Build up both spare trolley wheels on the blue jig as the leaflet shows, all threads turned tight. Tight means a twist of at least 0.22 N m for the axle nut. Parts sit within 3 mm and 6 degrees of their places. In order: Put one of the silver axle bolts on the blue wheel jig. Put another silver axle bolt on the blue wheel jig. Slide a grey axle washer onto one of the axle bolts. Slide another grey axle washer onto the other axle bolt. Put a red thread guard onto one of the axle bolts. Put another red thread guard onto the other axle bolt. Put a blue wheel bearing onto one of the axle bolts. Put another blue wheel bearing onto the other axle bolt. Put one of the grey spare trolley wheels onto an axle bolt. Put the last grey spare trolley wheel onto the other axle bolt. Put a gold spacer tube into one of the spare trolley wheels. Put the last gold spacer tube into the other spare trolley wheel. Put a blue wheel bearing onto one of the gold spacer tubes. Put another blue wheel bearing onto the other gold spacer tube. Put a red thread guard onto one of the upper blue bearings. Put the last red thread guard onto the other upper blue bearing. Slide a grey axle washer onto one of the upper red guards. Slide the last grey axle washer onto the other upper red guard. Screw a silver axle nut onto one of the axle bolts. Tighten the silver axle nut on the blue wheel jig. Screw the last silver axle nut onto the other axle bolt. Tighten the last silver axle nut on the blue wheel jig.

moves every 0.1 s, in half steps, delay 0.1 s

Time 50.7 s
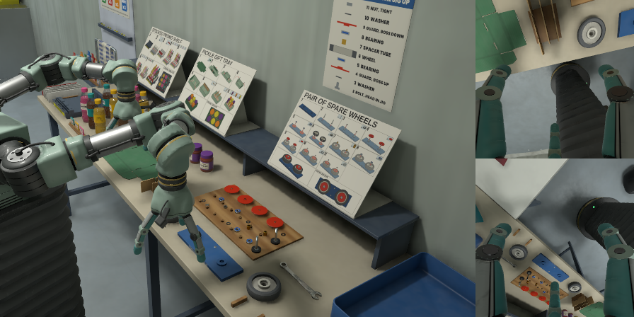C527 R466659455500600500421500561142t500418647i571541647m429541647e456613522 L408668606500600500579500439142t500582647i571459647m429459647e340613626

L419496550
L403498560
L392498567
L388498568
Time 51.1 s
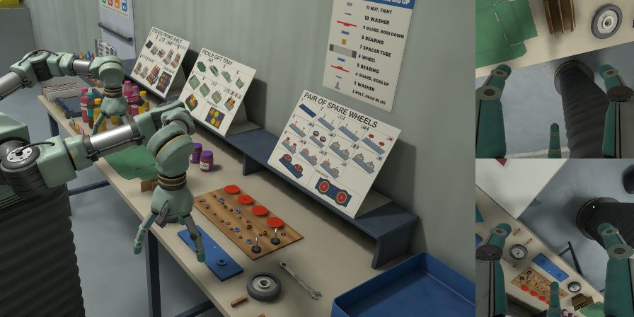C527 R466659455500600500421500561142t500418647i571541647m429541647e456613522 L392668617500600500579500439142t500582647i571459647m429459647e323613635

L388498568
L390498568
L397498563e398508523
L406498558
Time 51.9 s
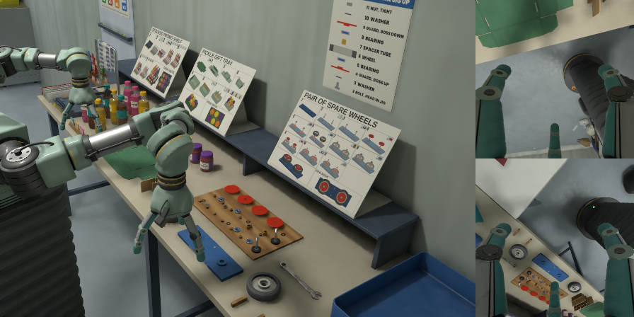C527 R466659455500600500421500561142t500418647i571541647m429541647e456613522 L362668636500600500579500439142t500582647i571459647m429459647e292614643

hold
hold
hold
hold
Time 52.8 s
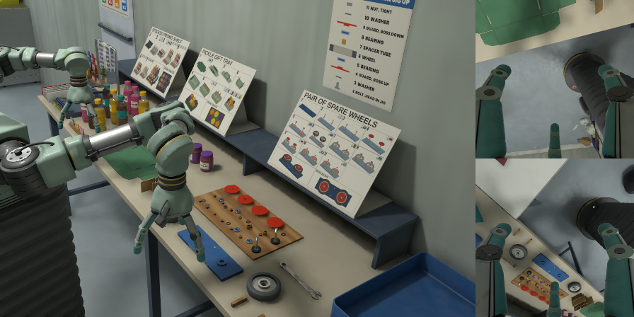C527 R466659455500600500421500561142t500418647i571541647m429541647e456613522 L360667636500600500579500439142t500582647i571459647m429459647e290614643

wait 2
B503497501
B512490505
B524480509
B535472513
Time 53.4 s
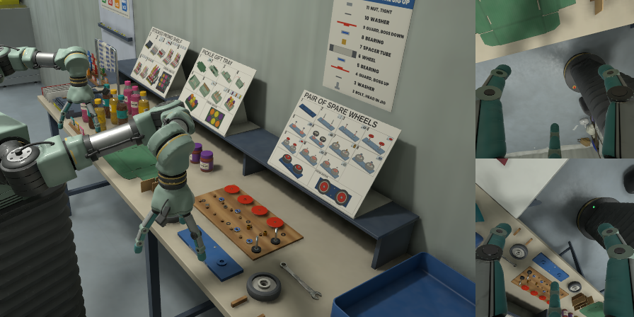C527 R467658456500600500421500561142t500418647i571541647m429541647e458613523 L361667637500600500579500439142t500582647i571459647m429459647e292614643

B543466516
B547462517
B547462517
R493496495 B542466516
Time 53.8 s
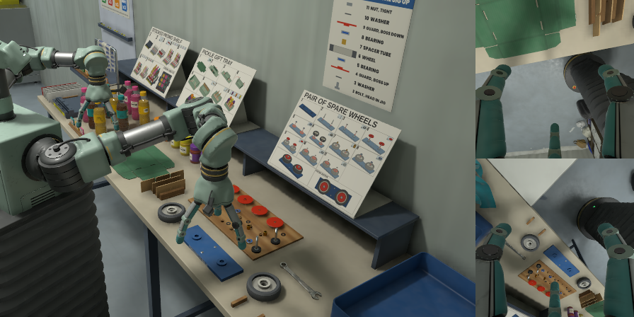C527 R496659470500600500418500557142t500418647i571541647m429541647e484614537 L381668645499600500582500443142t500582647i571459647m429459647e312614648

B534472513
B524480509
B512491504
hold
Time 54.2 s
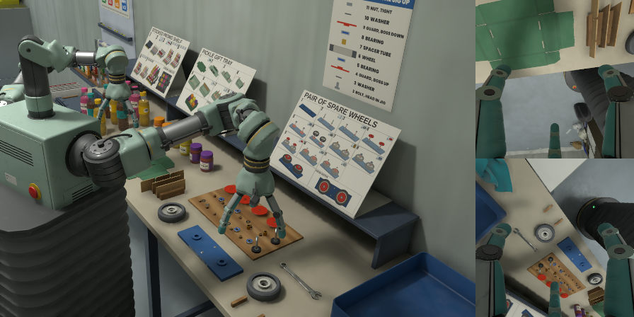C527 R513659478500600500416500554142t500418647i571541647m429541647e495613544 L392668650499600500584500446142t500582647i571459647m429459647e319614650

hold
hold
L504500501
hold
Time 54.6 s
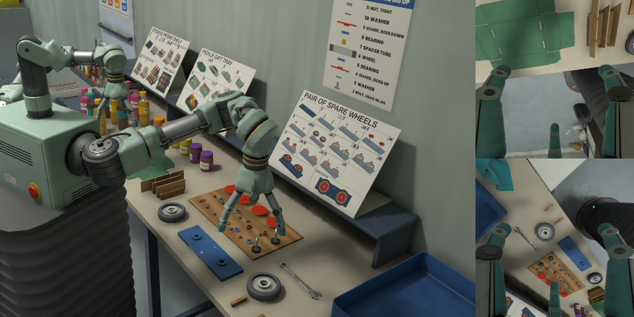C527 R511658478500600500416500554142t500418647i571541647m429541647e496613544 L390667650500600500584500446142t500582647i571459647m429459647e320614650

hold
hold
hold
hold
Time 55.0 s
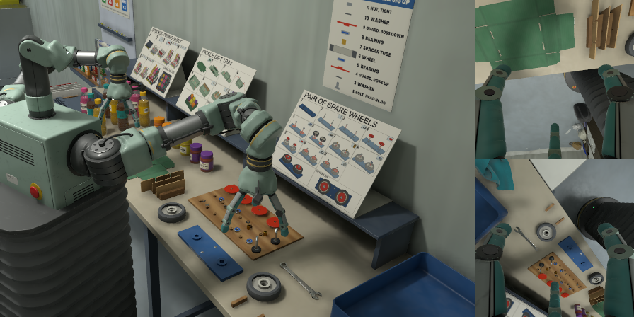C527 R513659479500600500416500554142t500418647i571541647m429541647e496613544 L392668650500600500584500446142t500582647i571459647m429459647e321614650

hold
hold
hold
hold
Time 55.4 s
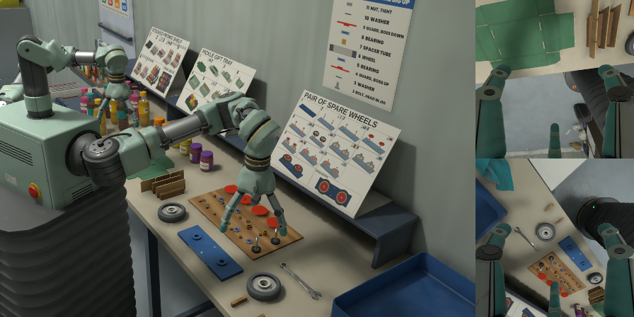C527 R512659479500600500416500554142t500418647i571541647m429541647e496613544 L391667650500600500584500446142t500582647i571459647m429459647e321614650

hold
hold
hold
hold
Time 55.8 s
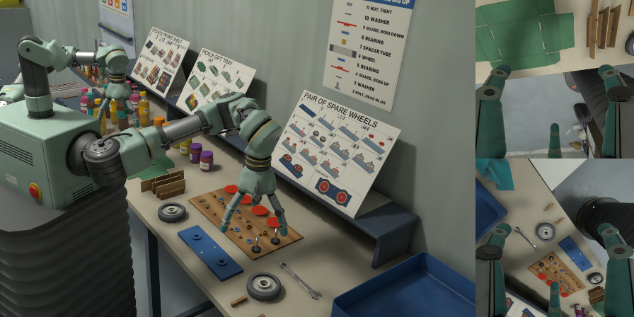C527 R513659479500600500416500554142t500418647i571541647m429541647e496613544 L391668650500600500584500446142t500582647i571459647m429459647e321614650

hold
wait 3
R494496499500502500500
R490496499499506504500
R484496500499512508500
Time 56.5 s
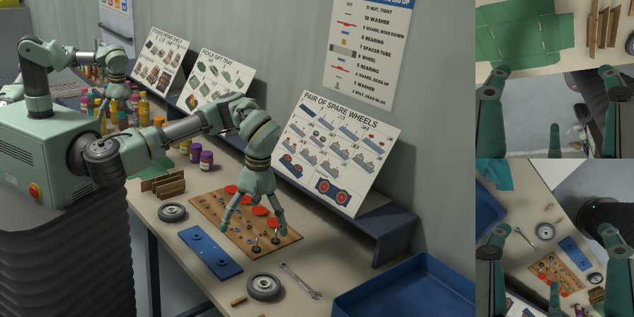C527 R512659479500600500416500555142t500418647i571541647m429541647e496613544 L391668650500600500584500446142t500582647i571459647m429459647e321614650

R476496501498520516500
R466494502497530522500
R455490502494540527500e497500506
R447486501492548531500e495496507
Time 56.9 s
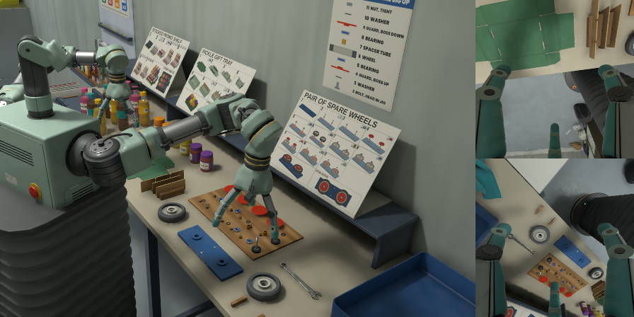C527 R508658479489599499425493566142t500418647i571541647m429541647e496614545 L391668650500600500584500446142t500582647i571459647m429459647e321614650

R441480502485554536500e495498507
R435472502479560540500e497504506
R431464501472566545500e497504508
R431456501464570546500e497502506
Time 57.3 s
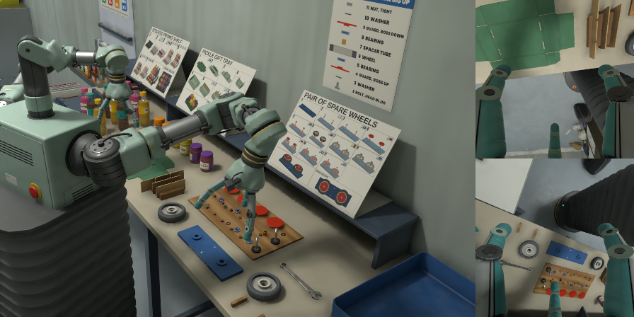C527 R496655479467594497455487589142t500418647i571541647m429541647e496614545 L391668650500600500584500446142t500582647i571459647m429459647e321614650

R431448501455572549500e497502506
R433438501447572550500e497504508
R435428502437572550500e497504508
R441420504429568549500e497502506
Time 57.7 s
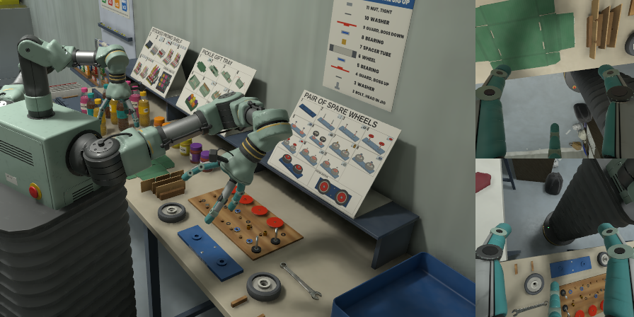C527 R484645480438578494501508600142t500418647i571541647m429541647e495614546 L391668650500600500584500446142t500582647i571459647m429459647e321614650

R449414505421564548500e495502509
R457410506415558547500e497502506
R464408509411552545500e497502506
R472406510410544543500e495500509
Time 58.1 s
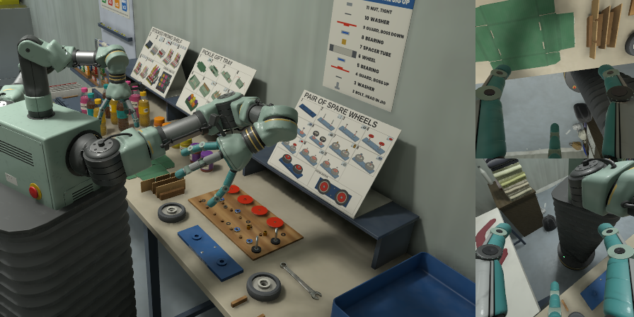C527 R474629481415552491527559576142t500418647i571541647m429541647e495615547 L391668650500600500584500446142t500582647i571459647m429459647e321614650

R480408512410536541500e495498507
R488414515412530537500e497502506
R494420515415524533500e497502506
R498426516421518530500e497502506
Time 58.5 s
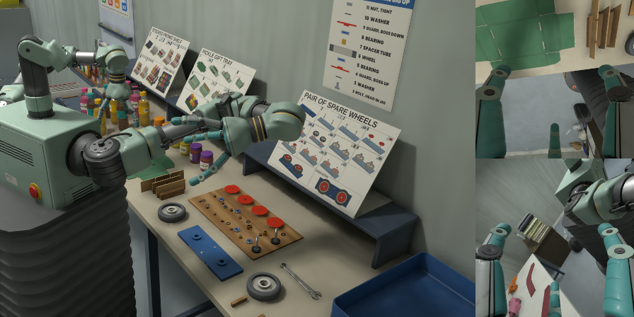C527 R471612484403523490520595526142t500418647i571541647m429541647e495614548 L391668650500600500584500446142t500582647i571459647m429459647e321614650

R500434514430512527500e497504506
R502444514438508524500e497506508
R502452512449504520500e499508506
R503462510460504515500e499506504
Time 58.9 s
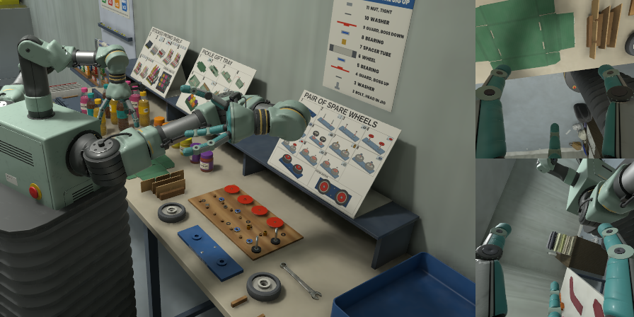C527 R472600487400503492504598481142t500418647i571541647m429541647e494614548 L391668650500600500584500446142t500582647i571459647m429459647e321614650

R501474506472502510500e499508504
R498486502485502506500
R496492499
R496496499498500500500
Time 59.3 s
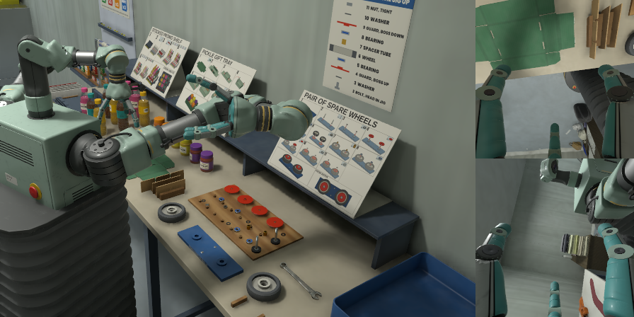C527 R473595488400495493498594465142t500418647i571541647m429541647e494614548 L391668650500600500584500446142t500582647i571459647m429459647e321614650

hold
hold
R494498497
hold
R494496497
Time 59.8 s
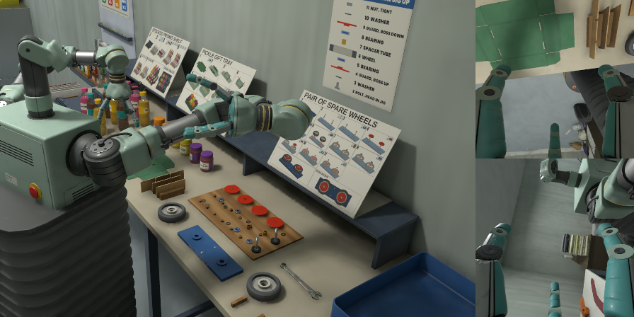C527 R473595488400496493498594465142t500418647i571541647m429541647e494614548 L391668650500600500584500446142t500582647i571459647m429459647e321614650

R492494499496502497500
R490488499490502497500
R486484500485504494500
R482478502481506491500
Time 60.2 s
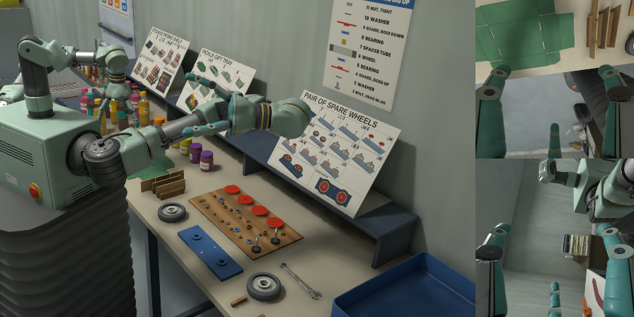C527 R472594488400497494499592461142t500418647i571541647m429541647e494614548 L391668650500600500584500446142t500582647i571459647m429459647e321614650

R477476503475508489500
R473472505471508488500
R471468506465510487500e507506491
R466464510461512487500e510508487
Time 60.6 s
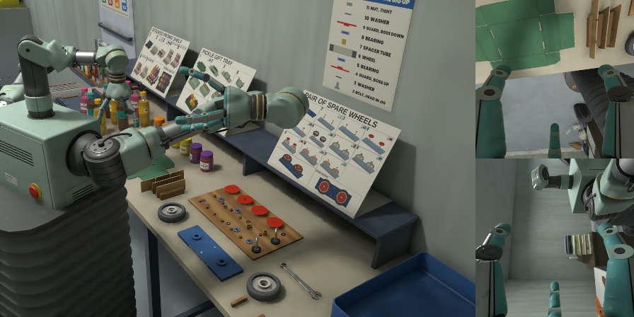C527 R469590490400503498503585447142t500418647i571541647m429541647e495613547 L391668650500600500584500446142t500582647i571459647m429459647e321614650

R464462513455514486500e510508485
R461462519452514484500e508504487
R457460523448516483500e508502485
R454460528444518483500e511502481
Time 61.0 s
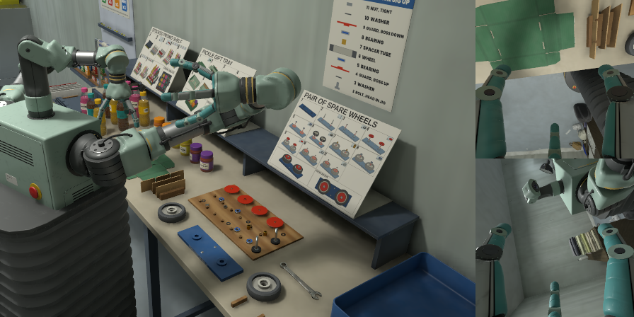C527 R463584493401513505505566425142t500418647i571541647m429541647e496613544 L391668650500600500584500446142t500582647i571459647m429459647e321614650

R453462532440522484500e511504481
R453466538436524483500e511502479
R452468544431526485500e508502483
R451472552429528485500e509502481
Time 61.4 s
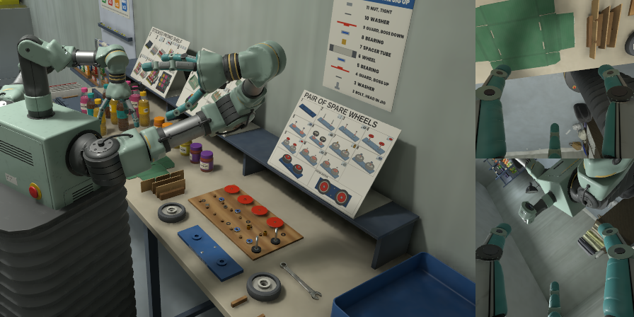C527 R455578499404527510499533405142t500418647i571541647m429541647e498612540 L391668650500600500584500446142t500582647i571459647m429459647e321614650

R452476558425530484500e511504477
R455482563423532484500e511504477
R457488567423534486500e511504477
R461496569423536486500e511508477
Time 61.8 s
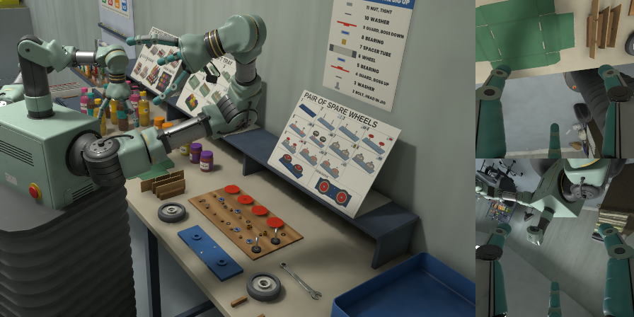C527 R448575510410542512481487403142t500418647i571541647m429541647e499611536 L391667650500600500584500446142t500582647i571459647m429459647e321614650

R464504574421538486500e511508475
R470510575419540487500e511510477
R474518577419542487500e509506481
R478526576419542487500e509508479
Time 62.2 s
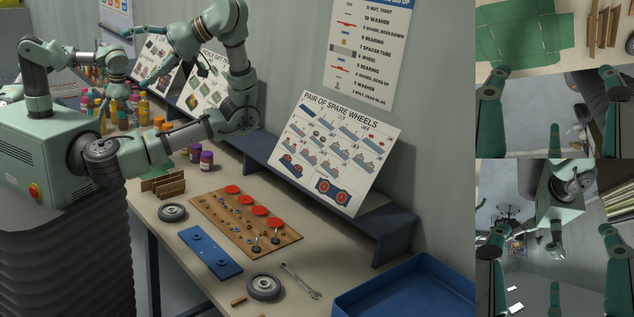C527 R442577526417556507455441433142t500418647i571541647m429541647e501611531 L391668650500600500584500446142t500582647i571459647m429459647e321614650

R484534577421542488500e511512475
R488540573421542490500e512512473
R495546570423542490500e509508479
R500552564423542488500e509512477
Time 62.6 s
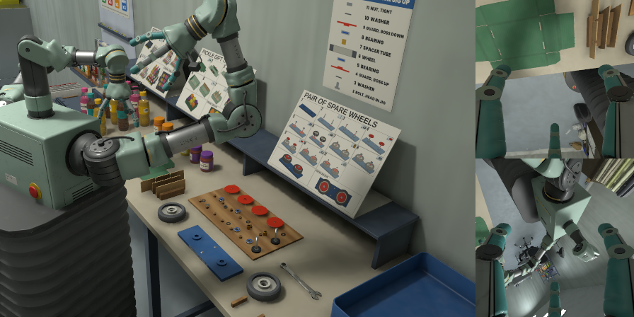C527 R440583538422562498440424476142t500418647i571541647m429541647e502612528 L391667650500600500584500446142t500582647i571459647m429459647e321614650

R502556559425542488500e509512477
R507560553427542488500e509510477
R510562548429540489500e509514479
R513564542431538489500e506510483
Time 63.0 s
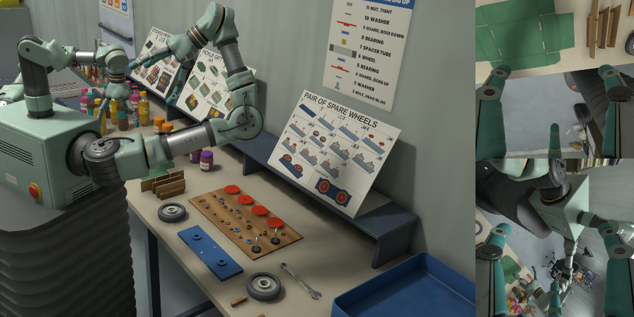C527 R441594549425564487435430529142t500418647i571541647m429541647e504614524 L391668650500600500584500446142t500582647i571459647m429459647e321614650

R513566536433536491500e507512481
R514564530437534492500e507512481
R515564524441532490500e507512481
R516560518445530491500e504508484
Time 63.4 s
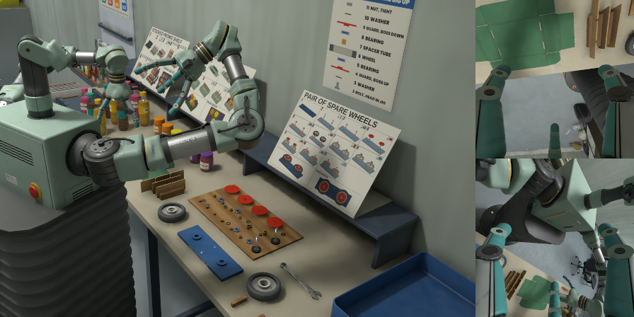C527 R444606555424561477443455569142t500418647i571541647m429541647e506617520 L391668650500600500584500446142t500582647i571459647m429459647e321614650

R514558514449528491500e504508484
R515554510453524492500e504510486
R513550506457522492500e503508490
R512544504460520495500e503510490
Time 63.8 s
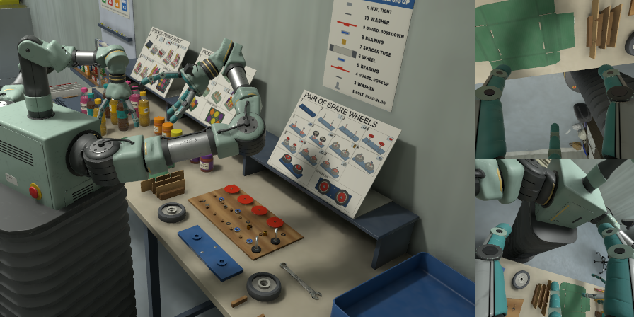C527 R448617558423556471455483587142t500418647i571541647m429541647e506618516 L391668650500600500584500446142t500582647i571459647m429459647e321614650

R510540501464518495500e503510492
R508534499470514496500e503510494
R506528499474512495500e503508496
R504522499480510495500e500502498
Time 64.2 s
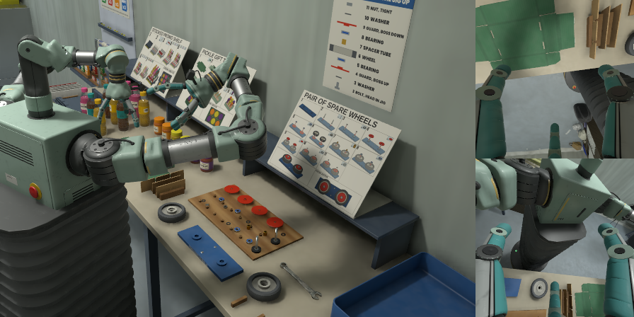C527 R450624558421551467464505593142t500418647i571541647m429541647e507620514 L391668650500600500584500446142t500582647i571459647m429459647e321614650

R502514498486506498500
R498508498492504499500
hold
hold
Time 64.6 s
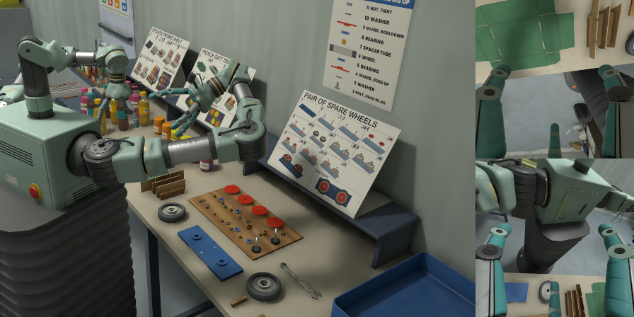C527 R451627558420549466468513594142t500418647i571541647m429541647e507621512 L391668650500600500584500446142t500582647i571459647m429459647e321614650

R498498498
hold
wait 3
R494498497
R492496497
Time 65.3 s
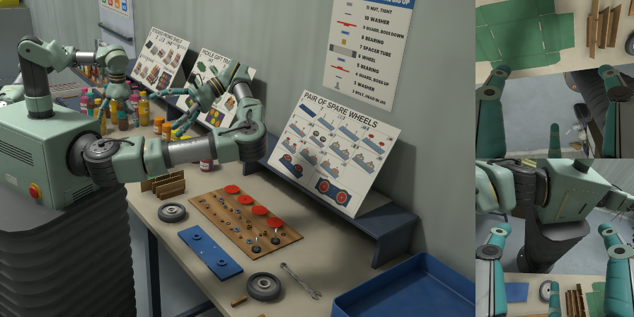C527 R451627558420550466468513594142t500418647i571541647m429541647e507621512 L391668650500600500584500446142t500582647i571459647m429459647e321614650

hold
hold
hold
R506510499504500488500t500505500i496498500m504498500
